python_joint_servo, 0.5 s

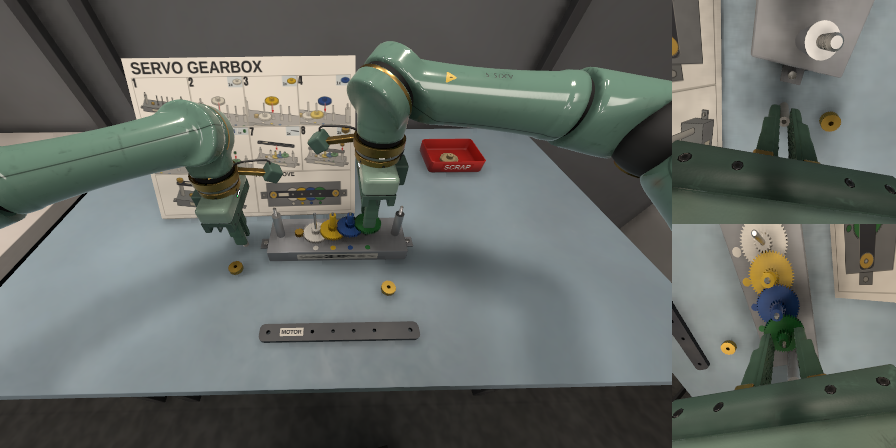R joints 110 31 -90 103 -122 111 133, 514 -111 85, 0 1 -100, 99 -11 -1, 25. L joints 103 31 -90 97 122 -108 4, 543 126 31, -1 0 -100, -99 12 1, 11. Torso joints 186. Base. Head -8 49. Camera 216 -11 414, 65 -9 -75, -14 -99 0
right.servo_j([1.926, 0.542, -1.567, 1.804, -2.121, 1.940, 2.316])
right.gripper.move(0.025)
left.servo_j([1.793, 0.543, -1.566, 1.694, 2.131, -1.888, 0.064])
left.gripper.move(0.011)
torso.move(0.186)
base.move(0.000, 0.000, 0.000)
head.move(-0.139, 0.854)

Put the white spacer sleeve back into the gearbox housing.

right.servo_j([1.974, 0.536, -1.547, 1.822, -2.095, 1.990, 2.322])
right.gripper.move(0.044)
left.servo_j([1.860, 0.544, -1.564, 1.697, 2.213, -1.929, 0.086])
left.gripper.move(0.000)
